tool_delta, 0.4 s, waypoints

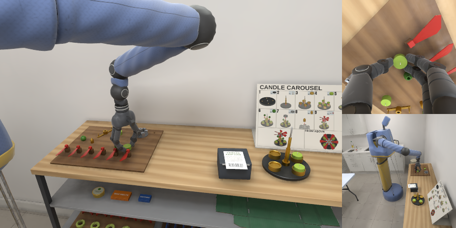R -232 600 994, 1 100 1, -79 1 -61, 27, tips 0 -24 176, 15 26 178, -15 23 178. Base. Camera 638, -2 41 91, 100 5 0

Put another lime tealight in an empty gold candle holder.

R528480429499500507485t500511496i500491497m500492497 B500500500
